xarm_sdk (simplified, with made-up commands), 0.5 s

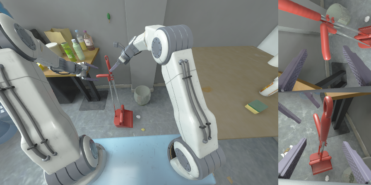R 827 144 893, 24 66 -71, 94 -34 0, 80. L 807 280 850, 58 -40 -71, -78 0 -63, 80. Camera 238 -4 1276, 66 -4 -75, -5 -100 0
right.set_servo_cartesian([827.1, 143.7, 893.4, -179.8, -44.8, 69.7])
right.set_gripper_position(850)
left.set_servo_cartesian([807.1, 280.5, 849.9, -138.3, -18.4, -105.4])
left.set_gripper_position(850)

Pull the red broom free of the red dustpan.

right.set_servo_cartesian([838.9, 178.2, 853.9, -180.2, -45.3, 70.0])
right.set_gripper_position(467)
left.set_servo_cartesian([837.2, 258.2, 812.0, -138.3, -18.5, -105.8])
left.set_gripper_position(467)
